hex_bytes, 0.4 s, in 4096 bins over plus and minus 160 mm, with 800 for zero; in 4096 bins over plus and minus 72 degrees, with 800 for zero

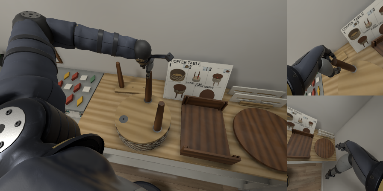R 478 193 54, 0 100 0, 60 0 80, 96, tips 15 -12 123, 21 106 124, 4 106 125, -13 107 122, -28 104 102. L 28 473 519, 0 100 -1, -20 0 -98, 19, tips 15 -23 124, 15 -70 125, 6 -43 74, -10 -40 66, -22 -39 59. Base. Head 37 52. Camera 1644, 0 78 62, 100 0 0

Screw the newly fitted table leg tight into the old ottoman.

8008008008008008000008008008008008008008008008008008008008008008007FE7F58057FC7FF32DCE5800800800800800800800800800800800800800800800800800800800800
